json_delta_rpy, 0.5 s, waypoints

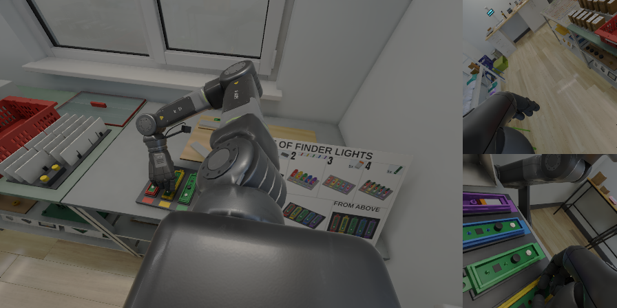R 263 -410 38, 0 1 -100, -45 89 1, 2, tips 18 33 106, 18 57 108, 6 43 73, -10 40 65, -21 39 59. L 518 139 524, 0 0 -100, -100 0 0, 96, tips 15 12 123, 21 -106 124, 4 -106 125, -13 -107 122, -28 -104 102. Base. Head -81 47. Camera 24 -81 601, 7 -67 -74, -99 -15 4

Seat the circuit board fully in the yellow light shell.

{"right": {"position": {"x": 0.0, "y": 0.2, "z": -0.1}, "grip": 0.00, "thumb": {"thumb_x": 0.2, "thumb_y": 1.4, "thumb_z": 0.0}, "index": {"index_x": 1.0, "index_y": -2.8, "index_z": -0.9}, "middle": {"middle_x": 0.1, "middle_y": 0.1, "middle_z": -5.9}, "ring": {"ring_x": 0.1, "ring_y": 0.9, "ring_z": -4.8}, "little": {"little_x": 0.5, "little_y": 1.0, "little_z": -4.1}}, "left": {"position": {"x": 0.1, "y": 0.1, "z": 0.0}}, "base": {"forward": 0.1, "left": 0.1, "turn_left": 0.0}}
